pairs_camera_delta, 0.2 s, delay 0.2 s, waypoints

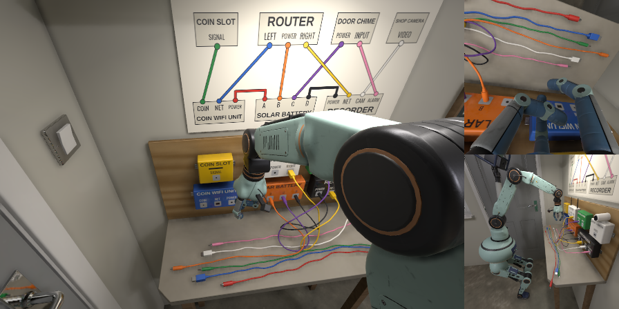R 39 176 655, -12 81 57, -98 -18 6, 29, tips 0 28 103, 17 10 146, -17 10 146. Base. Head -8 34. Camera 1428, 0 -83 -56

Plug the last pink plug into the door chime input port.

position x=-50 y=+39 z=+14 rotation rx=-0.1 ry=-12.5 rz=-10.9 grip=-1 thumb thumb_x=+0 thumb_y=+0 thumb_z=+0 index index_x=+1 index_y=+0 index_z=+0 middle middle_x=+0 middle_y=+0 middle_z=+0 | base forward=-1 left=+0 turn_left=+0.0 | head pan=+0.1 tilt=+0.1
